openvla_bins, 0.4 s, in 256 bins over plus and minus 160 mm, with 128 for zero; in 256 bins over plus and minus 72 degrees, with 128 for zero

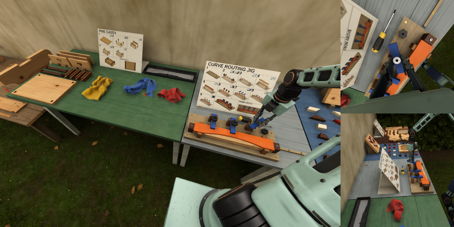R 473 44 712, 0 61 80, 47 70 -53, 25. Base. Camera 1529, 0 -61 -79

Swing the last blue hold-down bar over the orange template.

123 140 119 128 89 76 26 128 128 128
